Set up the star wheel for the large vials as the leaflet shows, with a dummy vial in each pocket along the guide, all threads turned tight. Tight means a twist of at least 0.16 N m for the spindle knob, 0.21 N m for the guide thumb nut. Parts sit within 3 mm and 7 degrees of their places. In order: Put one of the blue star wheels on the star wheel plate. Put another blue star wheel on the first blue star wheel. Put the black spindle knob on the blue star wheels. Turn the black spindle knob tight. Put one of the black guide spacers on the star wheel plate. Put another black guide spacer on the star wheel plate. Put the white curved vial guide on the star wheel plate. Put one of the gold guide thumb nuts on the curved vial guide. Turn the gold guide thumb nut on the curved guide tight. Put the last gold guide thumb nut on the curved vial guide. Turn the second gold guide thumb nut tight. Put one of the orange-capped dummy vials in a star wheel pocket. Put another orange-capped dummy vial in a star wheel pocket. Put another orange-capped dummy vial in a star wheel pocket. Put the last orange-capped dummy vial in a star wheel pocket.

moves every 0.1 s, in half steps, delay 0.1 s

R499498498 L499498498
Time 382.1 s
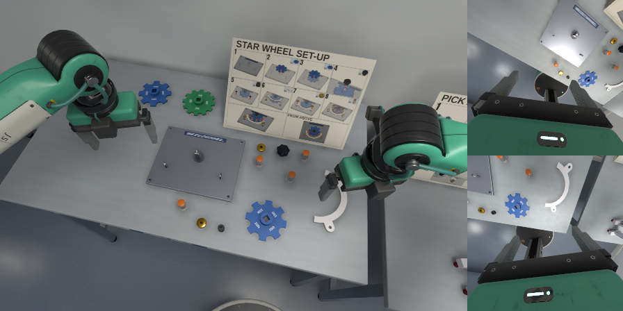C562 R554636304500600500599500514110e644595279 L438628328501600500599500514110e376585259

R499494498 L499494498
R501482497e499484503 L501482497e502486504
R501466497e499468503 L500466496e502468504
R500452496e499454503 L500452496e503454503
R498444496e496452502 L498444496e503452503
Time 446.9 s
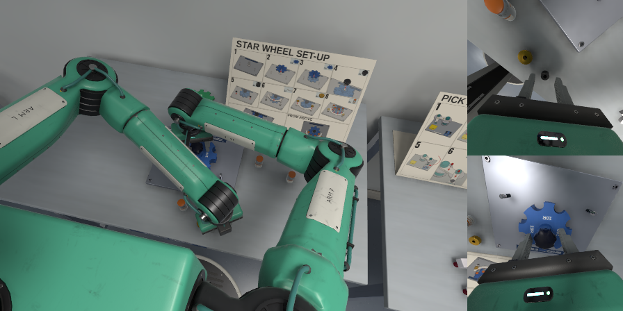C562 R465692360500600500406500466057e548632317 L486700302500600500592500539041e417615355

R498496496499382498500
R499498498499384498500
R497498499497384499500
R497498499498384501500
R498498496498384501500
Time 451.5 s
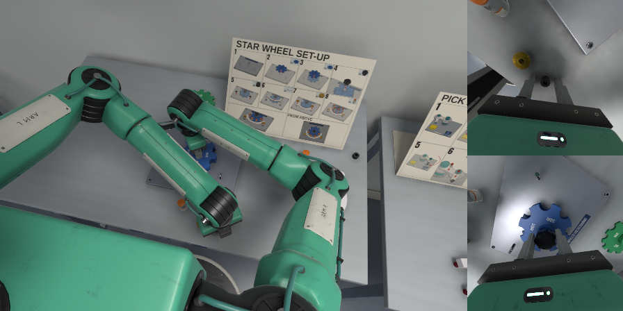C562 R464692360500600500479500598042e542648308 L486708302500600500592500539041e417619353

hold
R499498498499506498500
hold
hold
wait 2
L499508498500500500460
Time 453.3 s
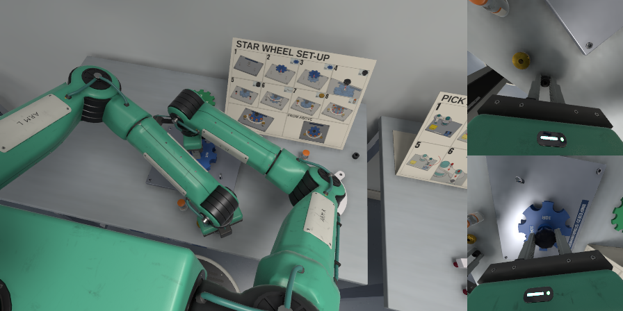C562 R465692360500600500491500600041e542649308 L486708302500600500592500540018e417619353

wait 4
L498500496
hold
hold
R499498498500504500500
R499498498500520500500
R499498498500536500500
R497498499500530500500
R499498498500518500500
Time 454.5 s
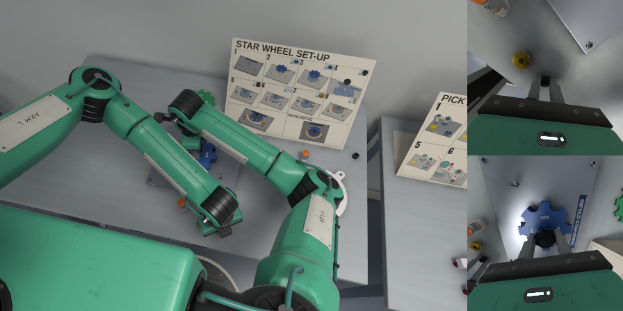C562 R465692360500600500507500600041e541651307 L486708302500600500592500540018e417619353

R499498498
hold
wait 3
R497498499500504500515
hold
hold
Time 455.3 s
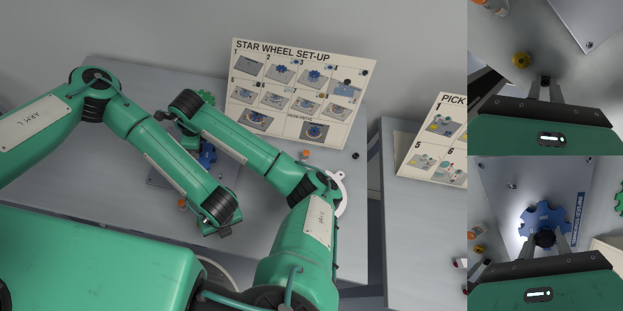C562 R465692360500600500510500600051e540651306 L486708302500600500592500540018e417619353

R499500498
hold
hold
hold
R501466497
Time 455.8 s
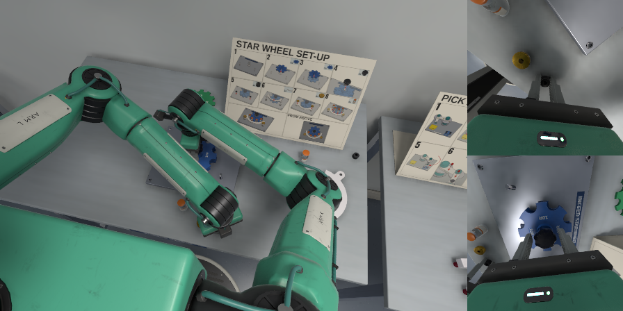C562 R465693360500600500511500599056e540651306 L486708302500600500592500540018e417619353

R510436498502496499486
R543436499502484499500
R580456499500472500500 L498494496
R604476500497466499500 L499468498
R613490501497466499500 L496438502502500499500
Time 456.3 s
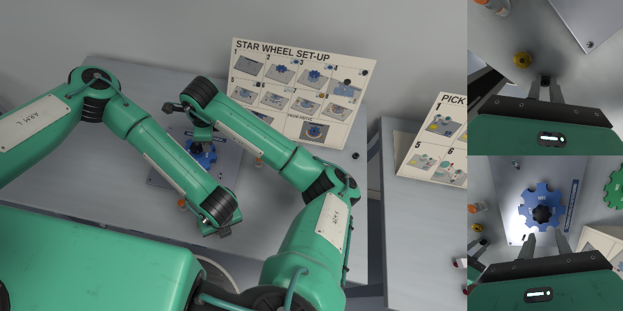C562 R480681360500600501493499600042e553644305 L486705301500600500592500539018e417618354

R613496501500468500500 L480422519
R610498499500468500500 L462424538
R608498500499468498500 L442448559
R609498502499468498500 L427474574
R611498501499470498500 L421492581
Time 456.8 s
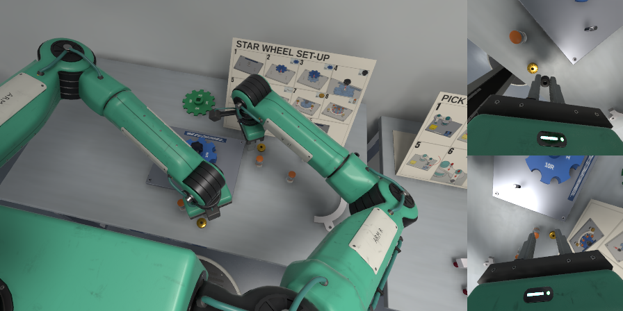C562 R510680361500600501464500593042e573635292 L475690313500600500592499540018e402606362

R611496501500470500500 L423498580
R613496501500468500500 L422500578
R612498499500468500500 L421498581
R610498499499468498500 L421498581
R610496499499468498500 L423500580
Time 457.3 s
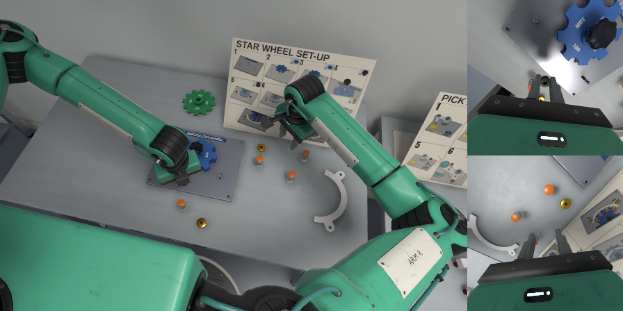C562 R541681362500600500439500579042e586626279 L455690335500600500592500539018e374599365

R611496501499468498500 L428500576500500500500e421474492
R613498501500468500500 L436502566
R613498501500468500500 L456510545
R612496499499468498500 L473518524
R611496501501468497500 L489514509
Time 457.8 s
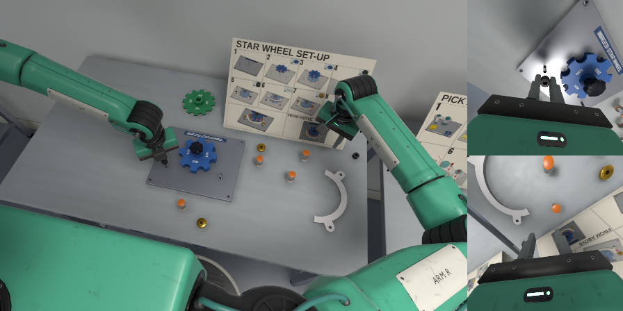C562 R571680363500600500418500558042e593619271 L441692350500600500592500539018e359596363

R611502501502468499500
R606518499500466500500
R592538498499466498500
R558562499499476498500
R524578501
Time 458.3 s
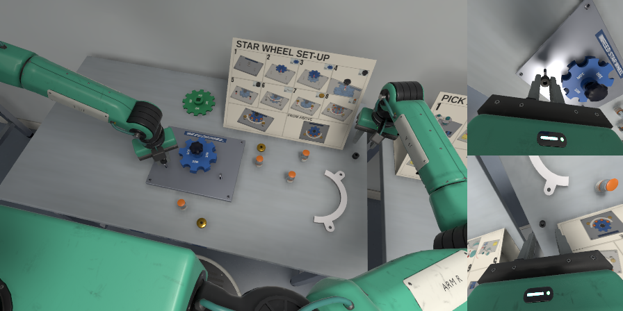C562 R596689363500600500406500533042e593619270 L441693350500600500592500539018e358596362

R503568501502496499500
R497546499
R497522497
hold
hold
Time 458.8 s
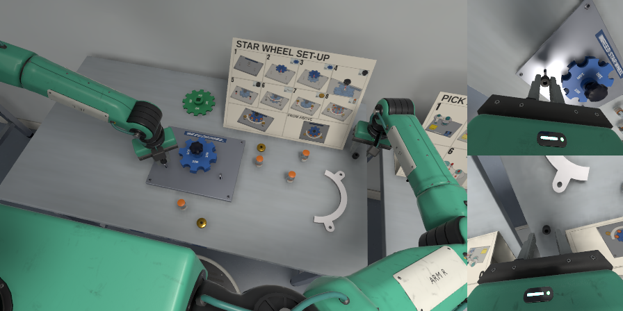C562 R597700363500600501405499531042e591623271 L441693350500600500592500539018e358596362

hold
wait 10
L497506499
L496514502
L496516502
R497496499 L497512499
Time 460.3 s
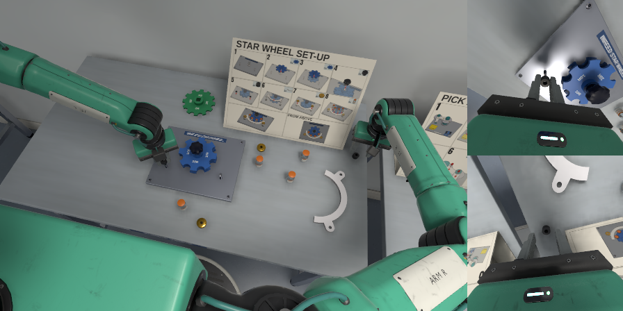C562 R597700363500600501405500531042e591623271 L441695351500600500592500539018e359598362

L499510498
L499508498
hold
hold
hold
R496514500499500498500 L497518497
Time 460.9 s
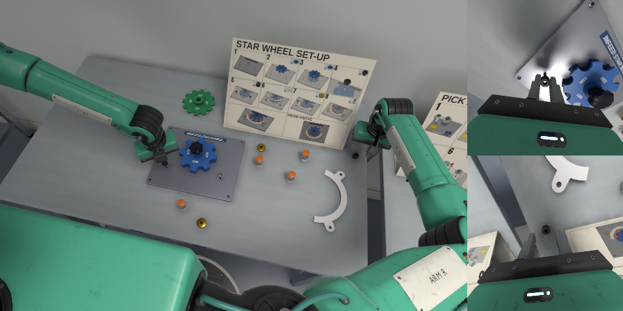C562 R597700363500600501405500531042e591623271 L441697351500600500592500540018e359599362

R494528502497500499500 L497536497
R495534504 L499540498
R498528501 L499530498
R499518498 L498514496
R498510496
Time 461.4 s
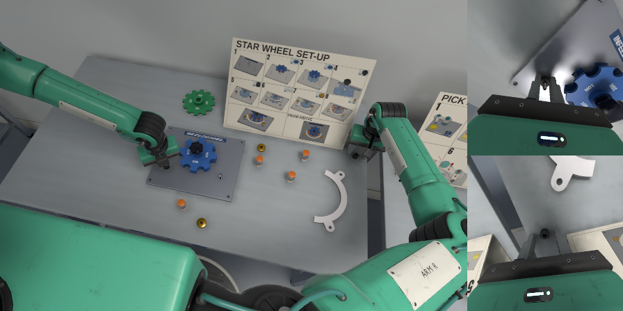C562 R597707364500600499405500531042e589626274 L441705351500600500592500539018e360604362

R497502499 L498502496
hold
hold
R497500499500500500460
hold
hold
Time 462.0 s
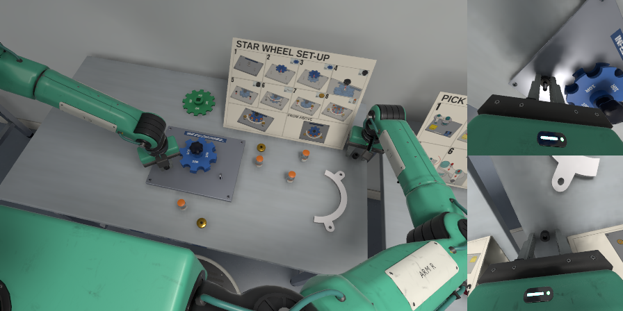C562 R596708364500600500405500531032e589627274 L441705351500600501592500539018e360604362

hold
hold
hold
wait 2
L498502496500500500515
hold
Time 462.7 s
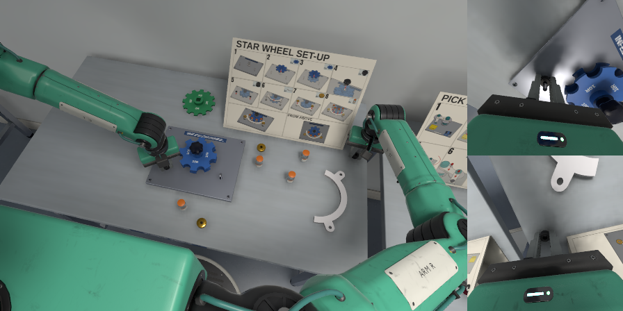C562 R596708364500600500405500531018e589627274 L441705351500600501592500539026e361604362

hold
hold
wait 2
R498468496 L497474499
R494436496 L497444499
R472414494 L497416499e486446504
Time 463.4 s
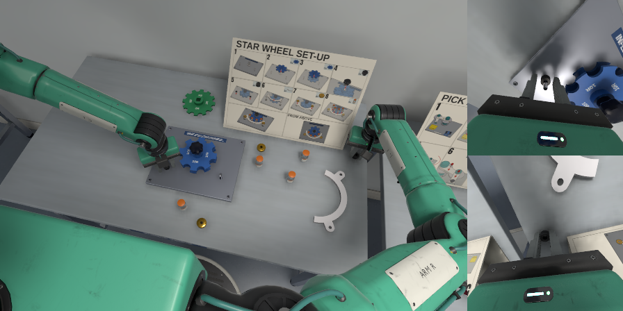C562 R597704364500600500405500531018e590624272 L441701351500600500592500539033e359601362

R444416486 L495404498500498500500e486442502
R417442483 L493400499500488500500e476440499
R398472480 L483406496500474500517e470446495
R389492477 L458422494500452500500
R388498475 L430444488498434501500
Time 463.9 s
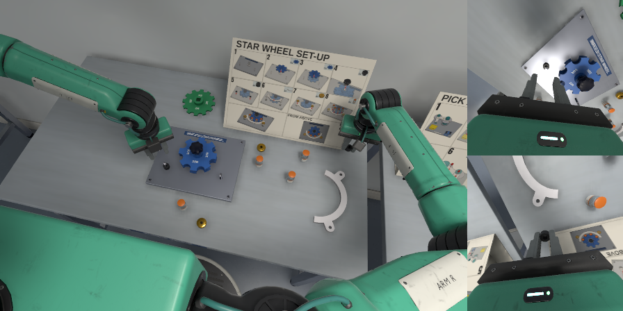C562 R578690360501600500405501531018e593621268 L438677350500600501586499552050e351586361

R383500475 L410468486499430498500
R384498477 L398486484500436500500
R386498476 L396496485500438500500e399500445
R389500477 L401500485500440500500e405498440
R388500475 L410500486500446500500
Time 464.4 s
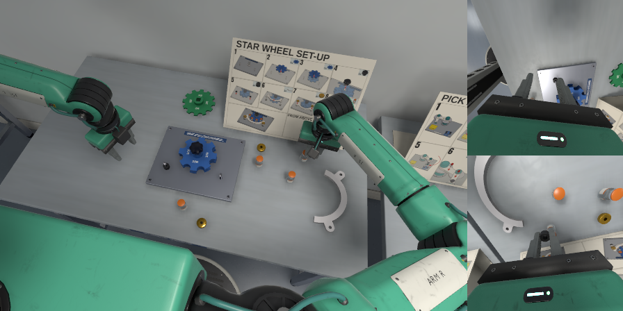C562 R548689354500600500405501531018e590626271 L414671347501600500541500591050e324585347

R388500475 L423504487498454501500
R389498477e470524538 L448512489500466500500
R390502476e466526542 L471518493501480502500
R390500476 L488514498501492502500
R390500476
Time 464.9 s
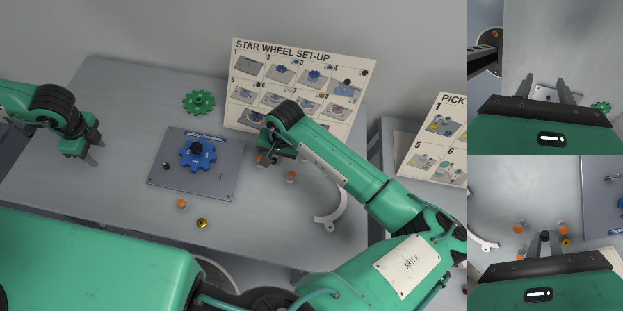C562 R519690348501600499405501531018e582633281 L399674345500600500510500600050e312587338

R390500476 L501498497500500500500
R390500476
R398500478
R410502481
R437510485501500502500
